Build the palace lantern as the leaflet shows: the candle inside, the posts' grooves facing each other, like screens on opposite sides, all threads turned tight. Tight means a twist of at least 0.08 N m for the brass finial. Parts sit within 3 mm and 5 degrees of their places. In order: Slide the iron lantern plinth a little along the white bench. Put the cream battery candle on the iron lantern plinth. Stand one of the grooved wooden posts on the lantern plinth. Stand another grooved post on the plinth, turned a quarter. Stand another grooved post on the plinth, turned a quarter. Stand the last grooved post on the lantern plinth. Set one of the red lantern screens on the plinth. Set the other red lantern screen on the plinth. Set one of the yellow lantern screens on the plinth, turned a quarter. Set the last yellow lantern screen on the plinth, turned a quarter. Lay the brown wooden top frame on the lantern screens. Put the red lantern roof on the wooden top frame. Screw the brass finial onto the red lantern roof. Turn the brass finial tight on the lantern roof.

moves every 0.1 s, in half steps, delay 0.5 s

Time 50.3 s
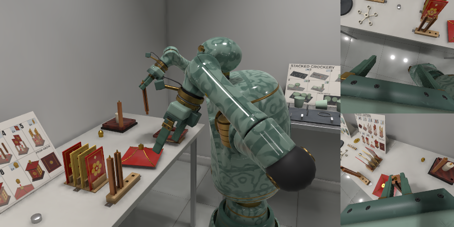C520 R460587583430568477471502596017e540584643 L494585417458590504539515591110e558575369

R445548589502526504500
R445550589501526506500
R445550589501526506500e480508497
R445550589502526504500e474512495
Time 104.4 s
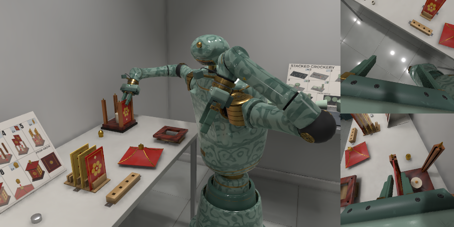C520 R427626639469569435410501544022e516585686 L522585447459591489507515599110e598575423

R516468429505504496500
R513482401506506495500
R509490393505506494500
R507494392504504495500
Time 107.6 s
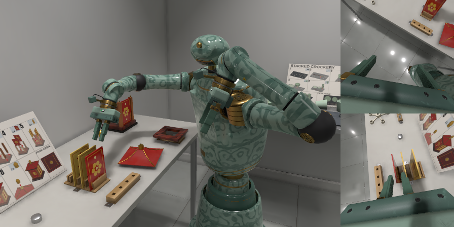C520 R424619498475581447409500542022e454582597 L522586447459591489507515599110e597575423

hold
R498520496
R494540491
R491554486498500499500
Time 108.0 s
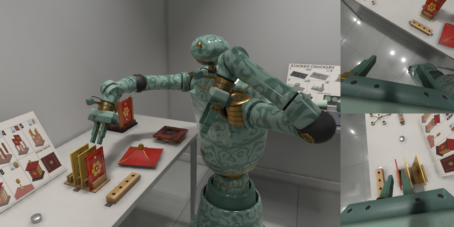C520 R423619493475581447409500542022e456582592 L522585447459591489507515599110e597575423

R491552483
R491544483
R493530482
R497516490
hold
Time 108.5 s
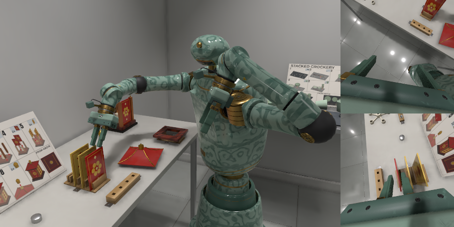C520 R423623492475581447409500543022e456584591 L522585447459590489507515599110e597575423

hold
hold
R500498500499500502478
hold
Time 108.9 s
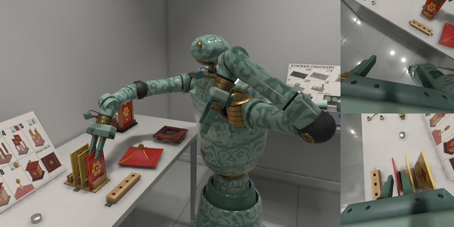C520 R420633489476581447409501542022e457590587 L522585447459591489507515599110e597575423

hold
hold
hold
hold
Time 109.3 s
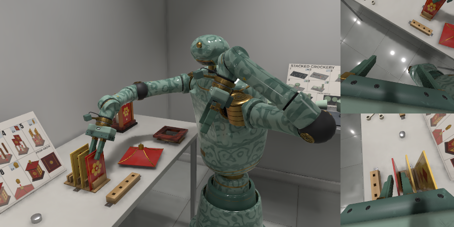C520 R421633488475581447409500543022e457590586 L522585447459591489507515599110e597575423

R499478502502500501500
R499456502
R499432502
R501420508
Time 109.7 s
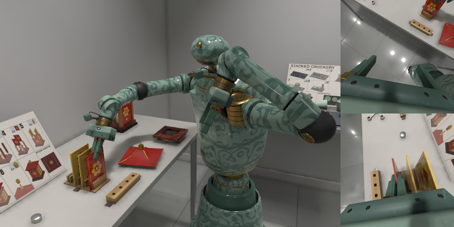C520 R421633488476581446409501542003e457591586 L522585447459591489507515599110e597575423

R513418535500496500500
R527428566500492497500
R533446591500492497500
R538460602501492496500
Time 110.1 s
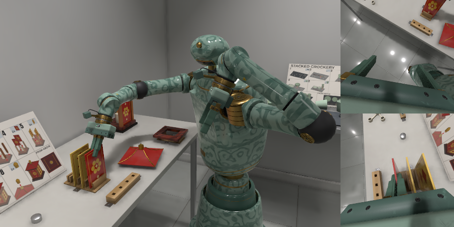C520 R421629488476581446409501542003e457588586 L522585447459591489507515599110e597575423

R538466605502492494500
R538466605502492494500
R537466606502494494500
R535462605
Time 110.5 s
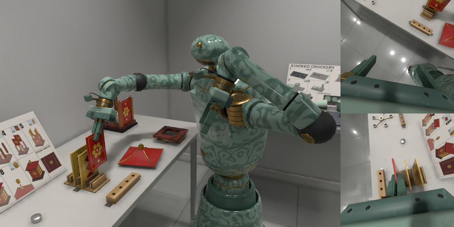C520 R423614495477581446408501540003e455580594 L522586447459591489507515599110e597575423

R532456603502500494500
R531450602
R528446602502502494500
R525442599502504494500
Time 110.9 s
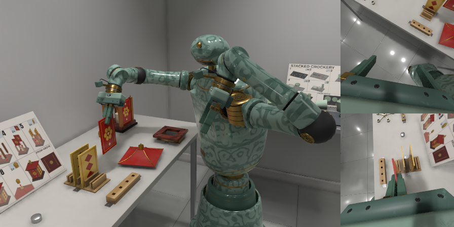C520 R429607513481581445407503536003e454576616 L522585447459591489507515599110e597575423

R523440598501504496500
R521438597501506496500
R519440597501506496500
R514438597502506497500
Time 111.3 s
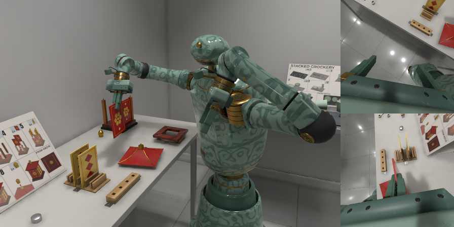C520 R437597537484582445406505535003e459573635 L522585447459591489507515599110e597575423

R510440599502508497500
R506440600502508497500
R501444604502508497500
R495450605501508498500
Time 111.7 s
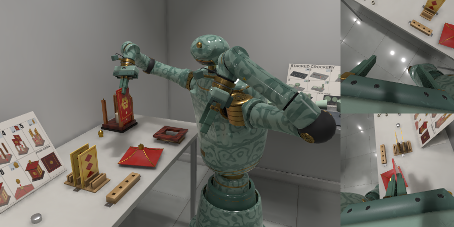C520 R442585557485583446408508538003e467569651 L522585447459591489507515599110e597575423

R487460606501508498500
R480468608502506501500
R470482608502504501500
R460498608500504503500
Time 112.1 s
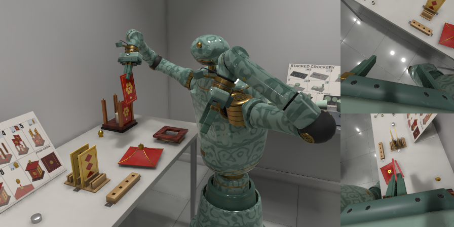C520 R444572577483583447410509543003e477567662 L522585447459591489507515599110e597575423

R451514604502502504500
R445526599502500504500
R441536593501498506500
R439542589500498507500
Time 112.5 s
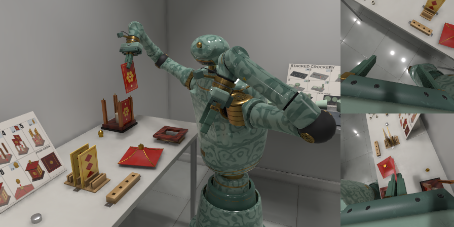C520 R441564599481583448413510548003e485567669 L522585447459590489507515599110e597575423

R439548589501498508500
R440548588502498507500
R442546589501496506500
R443542590501496506500
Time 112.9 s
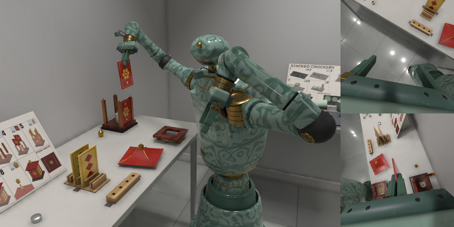C520 R432565621479583449413507549003e490570674 L522585447459590489507515599110e597575423

R451534591501498506500
R462524586502498504500
R475510572
R487502553
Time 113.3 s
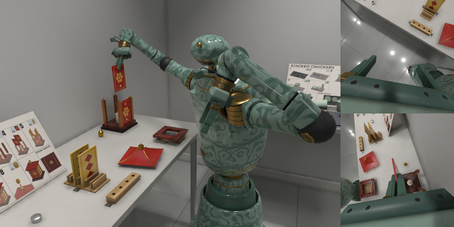C520 R420575639476582448412503547003e491573675 L522585447459590489507515599110e597575423

R494498534502502501500
R497498518
hold
hold
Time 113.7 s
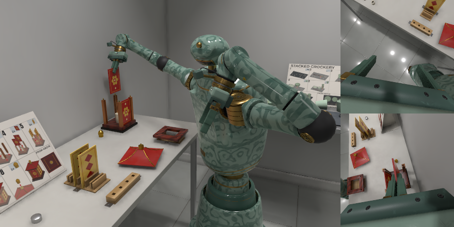C520 R410582657475581447410501544003e486571671 L522585447459590489507515599110e597575423

R502500501
hold
hold
hold
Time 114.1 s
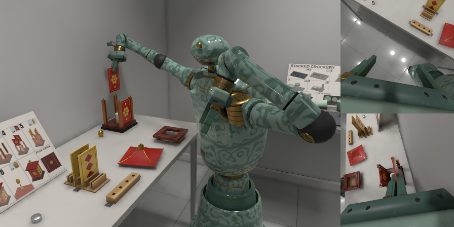C520 R408582665474581447410500544003e483567668 L522585447459590489507515599110e597575423

hold
R493500482
R486500466499498502500
R478500453
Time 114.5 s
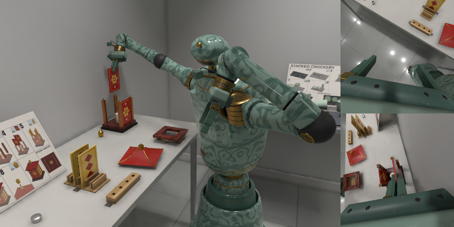C520 R408582666474581448410500545003e483567668 L522585447459591489507515599110e597575423

R475502451
R477508455498500499500
R482514464
R490520480
R499520492
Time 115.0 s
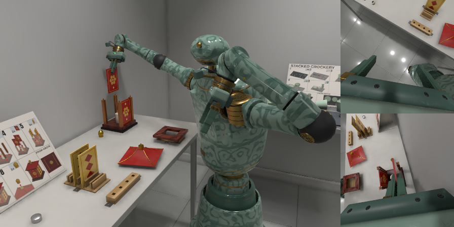C520 R406582661474581447410500544003e482568667 L522585447459591489507515599110e597575423

R503518500
R502516501e506504505
R500514500e506500505
R502512501
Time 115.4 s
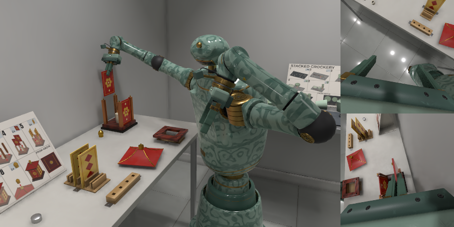C520 R402585652475581447410501544003e480569665 L522585447459591489507515599110e597575423

R502512501
R502512501
hold
hold
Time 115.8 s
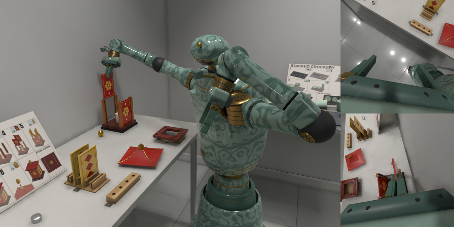C520 R401589652475581447410501544003e481572667 L522585447459591489507515599110e597575423

hold
R500520500
R500542500
R502562501
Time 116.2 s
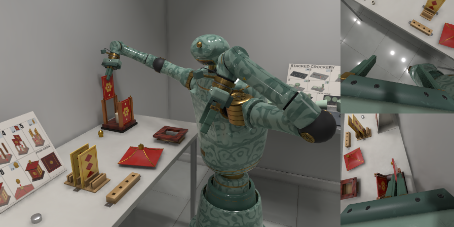C520 R401591652474581447410500544003e482573668 L522585447459591489507515599110e598575423

R502572501
R502580501
R503582500
R502576501
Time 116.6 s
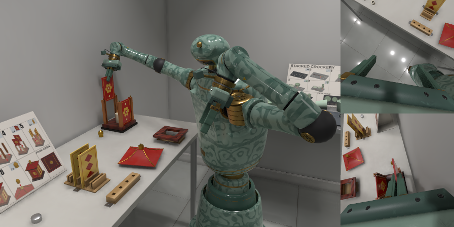C520 R401594652474581447410500544003e482574669 L522585447459591489507515599110e598575423

R502568501
R500554500
R501540498
R503526500
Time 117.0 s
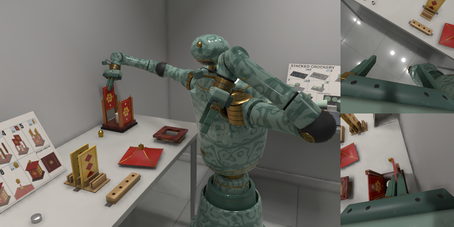C520 R401610652474581447410500544003e485580672 L522585447459591489507515599110e598575423

R502516501
R502510501
R500510500
hold
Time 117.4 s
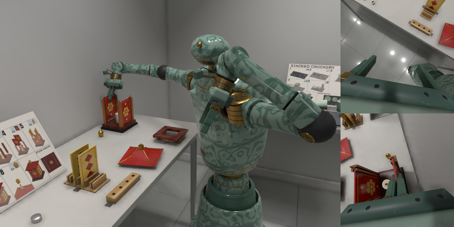C520 R402623652474580446410501544003e487585674 L522585447459591489507515599110e598575423

hold
hold
R499500502500500500500
hold
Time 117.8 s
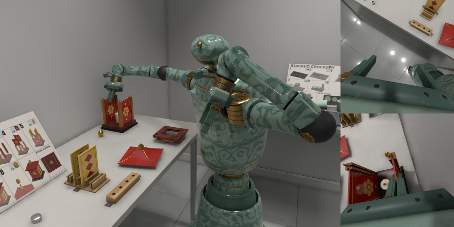C520 R402626652474581447410500544003e488586674 L522585447459590489507515599110e598575423

hold
hold
hold
R500498500
hold
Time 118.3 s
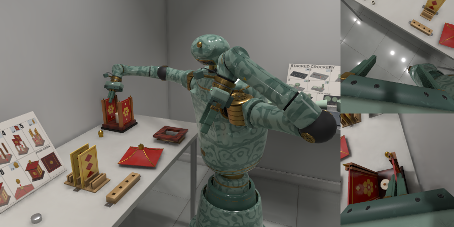C520 R402626652474581447410500544003e488586674 L522586447459591489507515599110e598575423

hold
hold
R500500500500500500519
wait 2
R502498501
R505492504
R509480512
R513464515
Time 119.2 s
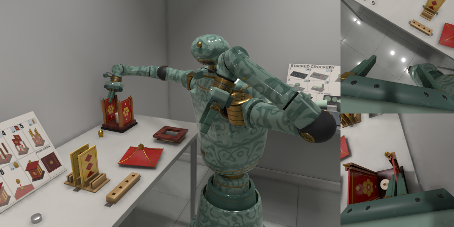C520 R402626652474581447410500544009e488586674 L522585447459590489507515599110e598575423

R517446513
R519444485500502500500
R519458439501504498500
R517476405501506498500
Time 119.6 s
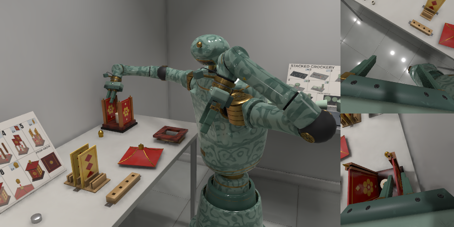C520 R402626652474581447410500544022e488586674 L522585447459591489507515599110e598575423

R516488391500506497500
R513494391
R511496390497504500500
R510498389496504499500
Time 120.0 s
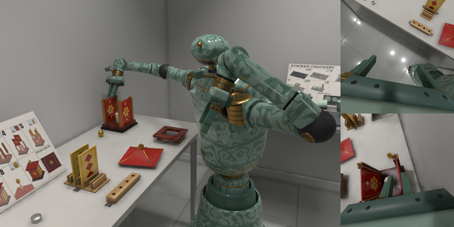C520 R405617653474581447410500545022e490584676 L522585447459590489507515599110e598575423

R510496389
R507496389496500499500
R504498390494500501500e465496473
R504496390494498501500
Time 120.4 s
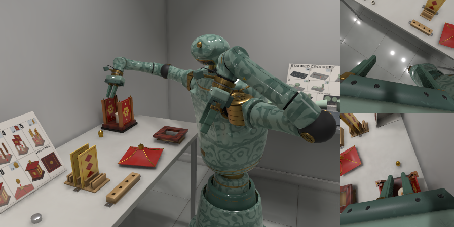C520 R408613632473581449412501548022e491584676 L522585447459591489507515599110e598575423

R502494388494498501500
R500498389493496502500
R498498388493496502500
R498498390493496502500
